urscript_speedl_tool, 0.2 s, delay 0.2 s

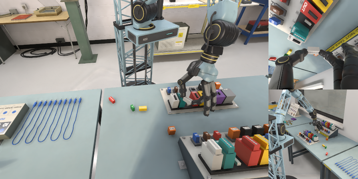R 239 452 428, -23 95 -21, 64 -1 -77, 35, tips 0 -30 175, 30 99 174, 0 28 177, -30 99 175. Camera 585, -2 68 73, 100 3 0

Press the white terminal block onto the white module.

speedl(in_tool([-0.019, -0.103, 0.009, 0.25, -0.02, 0.87]), a=5)
rq_move(221)
set_thumb([0.000, 0.000, 0.000])
set_index([0.000, 0.000, 0.000])
set_middle([0.000, 0.000, 0.000])
set_ring([0.000, -0.005, 0.002])
